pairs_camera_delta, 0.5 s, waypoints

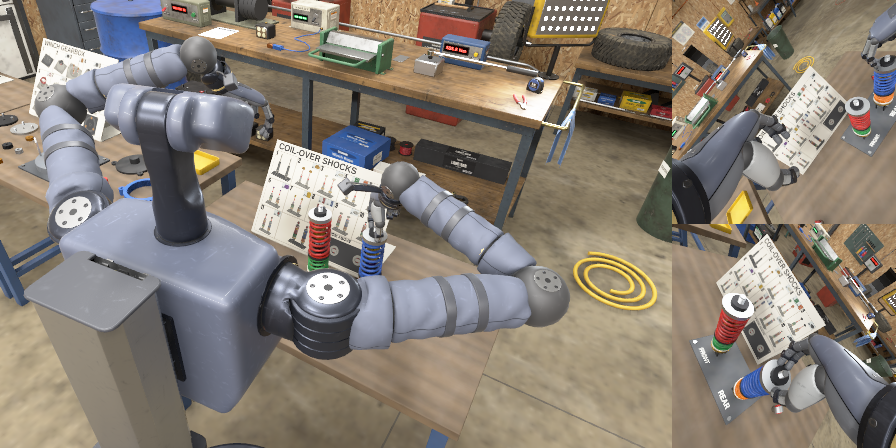R 93 15 1080, -5 81 59, -4 -59 81, 34, tips 14 22 124, 24 71 125, 7 71 125, -10 40 57, -22 41 52. L -197 -213 1115, -5 80 60, -80 32 -50, 46, tips 15 -16 124, 24 -77 125, 6 -77 125, -10 -40 66, -22 -39 59. Base. Camera 1687, 5 -80 -60

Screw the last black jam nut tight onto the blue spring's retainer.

R: position x=-1 y=-1 z=+2 rotation rx=+3.1 ry=-44.3 rz=-32.2 grip=+1 thumb thumb_x=+0 thumb_y=+0 thumb_z=+0 index index_x=+0 index_y=+0 index_z=+0 middle middle_x=+0 middle_y=+0 middle_z=+0 ring ring_x=+0 ring_y=+1 ring_z=+0 little little_x=+1 little_y=-1 little_z=+1 | L: position x=-1 y=+0 z=+2 rotation rx=-0.1 ry=+0.0 rz=+0.0 grip=+1 thumb thumb_x=+0 thumb_y=+0 thumb_z=+0 index index_x=+0 index_y=+0 index_z=+0 little little_x=+0 little_y=+0 little_z=+0 | base forward=+0 left=+0 turn_left=+0.0
